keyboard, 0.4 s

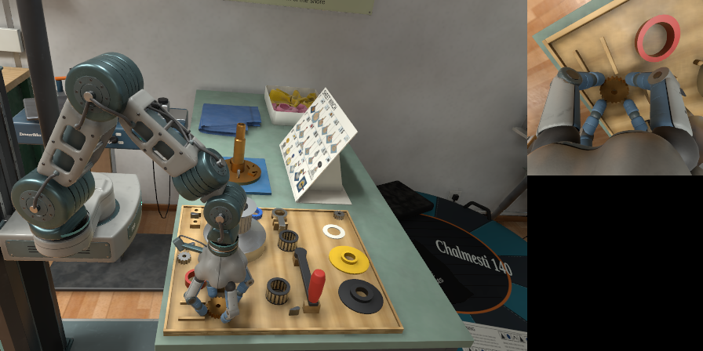R -26 680 605, 0 100 0, 88 0 47, 54, tips 0 -37 158, 36 0 158, 0 36 157, -36 0 158. Base. Camera 1550, 5 50 87, 99 -10 0

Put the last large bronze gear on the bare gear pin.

> f1 x9 thumb 0 5 0 index -5 0 0 middle 0 -4 0 ring 5 0 0
